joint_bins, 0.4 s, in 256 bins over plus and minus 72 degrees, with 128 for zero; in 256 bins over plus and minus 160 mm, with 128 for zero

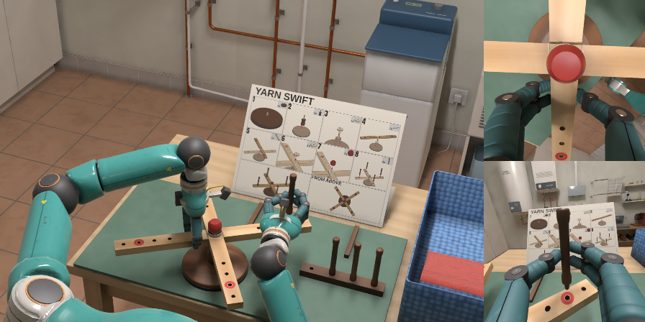R joints 56 9 -21 109 -26 -58 128, 662 -41 198, 99 10 -1, 10 -99 -3, 6, tips 0 -11 144, 12 12 146, -12 12 146. L joints 101 54 -59 90 -90 101 -90, 543 148 114, 0 1 -100, -85 -52 0, 27, tips 0 22 145, 12 -23 146, -12 -23 146. Torso joints 416. Base. Camera -645 -374 1225, 78 27 -57, 34 -94 2

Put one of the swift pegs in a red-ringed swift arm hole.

126 128 127 129 129 128 127 0 128 128 128 128 128 128 128 128 128 128 128 128 128 128 128 128 25 128 128 128 128 128 128 128 128 128 128 128 128 128
